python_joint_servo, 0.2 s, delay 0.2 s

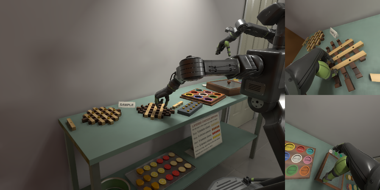R joints 117 36 -84 109 -98 93 -108, 464 -103 328, 1 0 -100, 100 0 1, 96, tips 15 -12 123, 21 106 124, 4 106 125, -13 107 122, -28 104 102. L joints 50 97 -70 127 41 -70 101, 357 477 47, 5 -3 -100, -59 -81 0, 12, tips 15 -28 124, 15 -67 125, 6 -44 71, -10 -40 62, -21 -39 56. Torso joints 415. Base. Camera -564 1035 484, 86 -40 -32, -42 -91 0
right.servo_j([2.044, 0.637, -1.461, 1.904, -1.706, 1.621, -1.886])
right.gripper.move(0.096)
right.move_thumb(0.015, -0.012, 0.123)
right.move_index(0.021, 0.106, 0.124)
right.move_middle(0.004, 0.106, 0.125)
right.move_ring(-0.013, 0.107, 0.122)
right.move_little(-0.028, 0.104, 0.102)
left.servo_j([0.866, 1.692, -1.229, 2.213, 0.722, -1.220, 1.760])
left.gripper.move(0.012)
left.move_thumb(0.015, -0.028, 0.124)
left.move_index(0.015, -0.067, 0.125)
left.move_middle(0.006, -0.044, 0.071)
left.move_ring(-0.010, -0.040, 0.062)
left.move_little(-0.021, -0.039, 0.056)
torso.move(0.415)
base.move(0.000, 0.000, 0.000)

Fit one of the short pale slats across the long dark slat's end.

left.servo_j([0.909, 1.727, -1.159, 2.240, 0.820, -1.274, 1.689])
left.move_thumb(0.015, -0.027, 0.124)
left.move_index(0.015, -0.066, 0.125)
left.move_middle(0.006, -0.044, 0.073)
left.move_ring(-0.010, -0.040, 0.066)
left.move_little(-0.022, -0.039, 0.059)
